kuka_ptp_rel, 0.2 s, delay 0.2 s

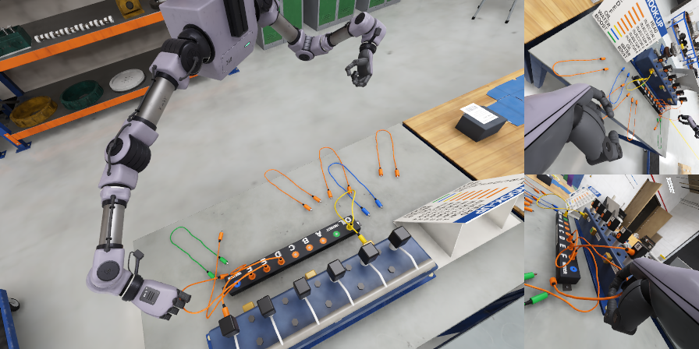R joints 3 72 36 127 -63 -85, 338 -773 129, 22 3 -98, 94 25 22, 0, tips 16 39 108, 21 51 109, 5 45 62, -12 43 56, -28 40 51. L joints 20 32 108 92 -100 69, 454 201 273, -48 -86 -18, -68 23 70, 12, tips 15 -27 108, 23 -66 109, 5 -43 74, -11 -40 66, -27 -37 59. Torso joints 500. Base. Camera 699 -724 893, -41 46 -79, 85 52 -13

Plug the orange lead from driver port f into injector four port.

R: PTP_REL {A1 2.19, A2 0.24, A3 -1.13, A4 2.96, A5 -6.21, A6 2.46}
L: PTP_REL {A1 0.05, A2 -0.02, A3 -0.04, A4 -0.01, A5 -0.03, A6 -0.01}
L: GRIP(12.1)
